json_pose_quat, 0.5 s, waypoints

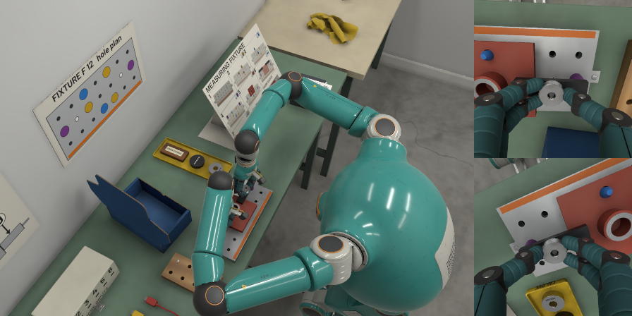R 421 44 77, 0 0 -100, 33 95 0, 21, tips 0 -19 145, 12 18 147, -12 19 146. L 423 207 76, 1 1 -100, 2 100 1, 21, tips 0 19 145, 12 -19 146, -12 -19 147. Base. Camera 81 766 1272, 28 -54 -79, -89 -45 -1
{"right": {"position": [0.421, 0.044, 0.077], "rotation": [0.001, -0.166, -0.986, 0.001], "gripper": 0.021, "thumb": [0.000, -0.019, 0.145], "index": [0.012, 0.018, 0.147], "middle": [-0.012, 0.019, 0.146]}, "left": {"position": [0.423, 0.207, 0.076], "rotation": [0.003, 0.010, 1.000, 0.005], "gripper": 0.021, "thumb": [0.000, 0.019, 0.145], "index": [0.012, -0.019, 0.146], "middle": [-0.012, -0.019, 0.147]}, "base": [0.000, 0.000, 0.000]}

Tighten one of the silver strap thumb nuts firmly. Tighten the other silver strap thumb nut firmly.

{"right": {"position": [0.421, 0.045, 0.077], "rotation": [0.001, -0.641, -0.768, 0.001], "gripper": 0.006, "thumb": [0.000, -0.006, 0.140], "index": [0.012, 0.008, 0.143], "middle": [-0.012, 0.009, 0.143]}, "left": {"position": [0.424, 0.206, 0.076], "rotation": [-0.001, 0.520, 0.854, 0.005], "gripper": 0.006, "thumb": [0.000, 0.007, 0.140], "index": [0.012, -0.010, 0.143], "middle": [-0.012, -0.009, 0.144]}}
